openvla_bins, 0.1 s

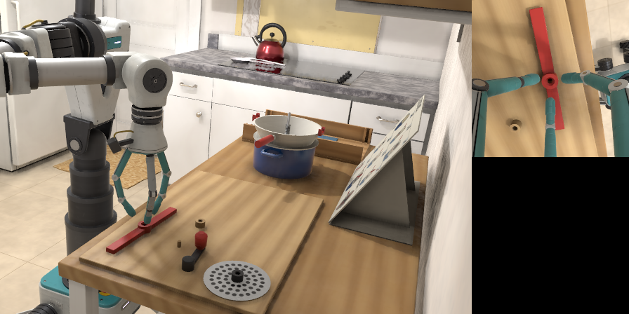R -192 118 1014, -9 93 35, -38 -36 85, 37, tips 0 -25 200, 22 12 199, -21 12 200. Base. Camera 531, 8 -93 -35

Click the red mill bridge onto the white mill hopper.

128 131 129 128 128 128 53 128 128 128 128 128 128 128 128 128 128 128 128
